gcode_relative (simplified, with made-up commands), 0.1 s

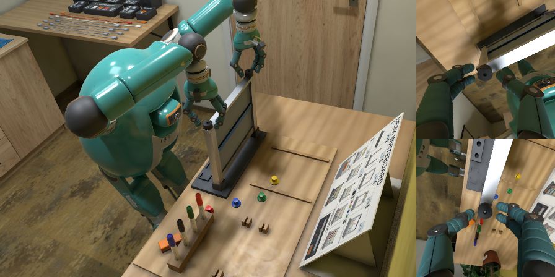R 400 -123 305, 2 2 -100, 95 31 2, 38, tips 0 -28 145, 12 27 146, -12 27 147. L 397 160 304, -3 0 -100, -51 -86 1, 37, tips 0 27 145, 12 -27 147, -12 -27 146. Base. Camera 901 -824 980, -45 61 -65, 86 48 -14

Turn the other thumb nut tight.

T1 G91 G1 X0.0 Y0.0 Z0.0 A0.1 B0.0 C0.4 S38.3
T2 G91 G1 X0.0 Y0.0 Z0.0 A0.0 B0.0 C0.0 S38.1
